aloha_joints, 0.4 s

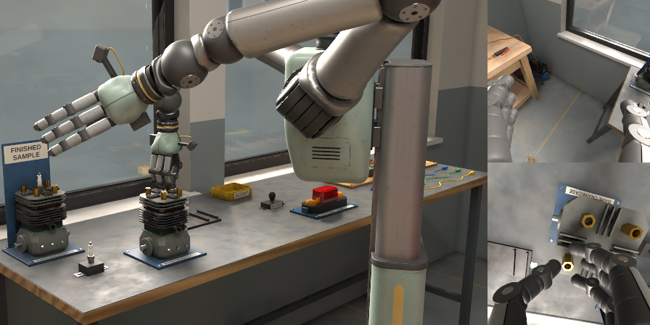R joints 117 46 -125 110 -70 11 78, 509 -278 202, 1 0 -100, 30 95 0, 24, tips 0 -19 144, 23 9 144, 0 23 147, -23 9 144. L joints 42 139 -42 141 -12 -1 -146, 470 420 469, 86 -7 -50, -8 -100 0, 126, tips 0 76 145, 23 -74 147, 0 -74 147, -23 -74 147. Torso joints 768. Base. Camera -1 1462 661, 16 -96 -22, -99 -17 1
[0.730, 2.419, -0.739, 2.468, -0.208, -0.011, -2.551, 1.00, 0.000, 0.076, 0.145, 0.023, -0.074, 0.147, 0.000, -0.074, 0.147, -0.023, -0.074, 0.147, 2.035, 0.801, -2.182, 1.917, -1.214, 0.195, 1.360, 0.19, 0.000, -0.019, 0.144, 0.023, 0.009, 0.144, 0.000, 0.023, 0.147, -0.023, 0.009, 0.144, 0.768, 0.000, 0.000, 0.000]

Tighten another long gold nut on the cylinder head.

[0.731, 2.419, -0.739, 2.469, -0.209, -0.012, -2.550, 1.00, 0.000, 0.076, 0.145, 0.023, -0.074, 0.147, 0.000, -0.074, 0.147, -0.023, -0.074, 0.147, 2.036, 0.803, -2.181, 1.919, -1.215, 0.195, 1.360, 0.18, 0.000, -0.021, 0.145, 0.023, 0.019, 0.146, 0.000, 0.020, 0.147, -0.023, 0.019, 0.147, 0.768, 0.000, 0.000, 0.000]
